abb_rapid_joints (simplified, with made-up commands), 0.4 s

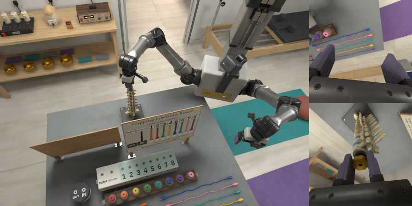R joints 9 136 -7 83 -45 98 -97, 341 -577 377, 0 0 -100, 100 -6 0, 27. L joints 128 12 -100 56 -57 109 -133, 560 80 393, 0 0 -100, 0 100 0, 94. Torso joints 336. Base. Camera 1002 -340 1258, -54 -7 -84, -20 98 5
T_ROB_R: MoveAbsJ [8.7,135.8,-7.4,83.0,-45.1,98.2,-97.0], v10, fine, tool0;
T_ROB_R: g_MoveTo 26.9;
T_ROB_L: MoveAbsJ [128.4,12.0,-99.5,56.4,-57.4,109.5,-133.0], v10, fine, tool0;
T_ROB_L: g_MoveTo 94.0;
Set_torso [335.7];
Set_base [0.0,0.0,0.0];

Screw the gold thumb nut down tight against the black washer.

T_ROB_R: MoveAbsJ [8.7,137.0,-8.9,83.1,-44.2,97.2,-46.7], v20, fine, tool0;
T_ROB_R: g_MoveTo 17.1;
Set_base [-0.1,0.0,0.0];
